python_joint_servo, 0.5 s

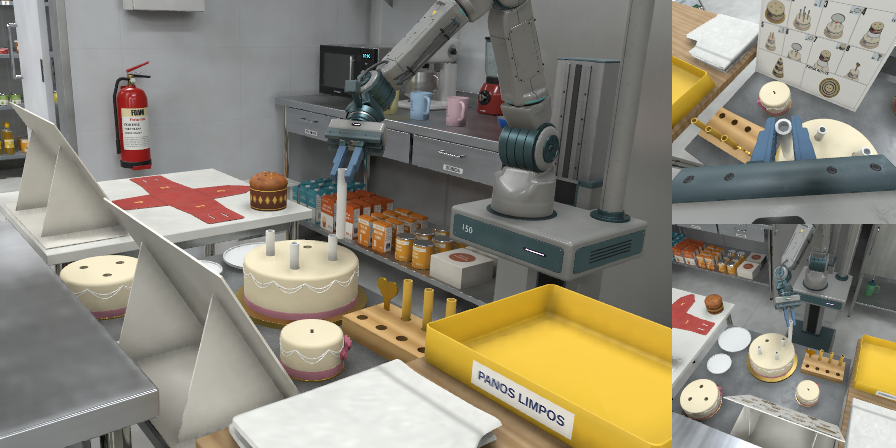R joints -7 17 -21 119 -89 -40 -119, 614 12 278, 67 43 -60, 55 -83 1, 17. Torso joints 512. Base. Camera 1356 993 557, -57 -77 -29, -81 59 2
arm.servo_j([-0.118, 0.300, -0.373, 2.084, -1.553, -0.698, -2.085])
arm.gripper.move(0.017)
torso.move(0.512)
base.move(0.000, 0.000, 0.000)

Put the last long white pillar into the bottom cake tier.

arm.servo_j([0.077, 0.376, -0.459, 1.989, -1.693, -0.933, -2.105])
arm.gripper.move(0.000)
